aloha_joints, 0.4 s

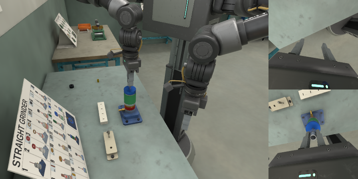R joints 96 -2 -110 109 -69 -1 51, 399 -6 203, 0 0 -100, -52 -85 0, 22. L joints 100 43 -125 123 -62 -8 -84, 419 302 181, 0 0 -100, -94 -35 0, 62. Torso joints 859. Base. Camera 879 464 607, -61 -56 -55, -69 73 2
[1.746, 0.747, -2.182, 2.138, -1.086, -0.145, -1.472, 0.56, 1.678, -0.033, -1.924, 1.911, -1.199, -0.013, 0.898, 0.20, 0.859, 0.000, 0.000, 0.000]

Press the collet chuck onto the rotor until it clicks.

[1.746, 0.748, -2.182, 2.139, -1.086, -0.146, -1.473, 0.56, 1.662, -0.037, -1.935, 1.899, -1.194, -0.028, 0.889, 0.00, 0.859, 0.000, 0.000, 0.000]
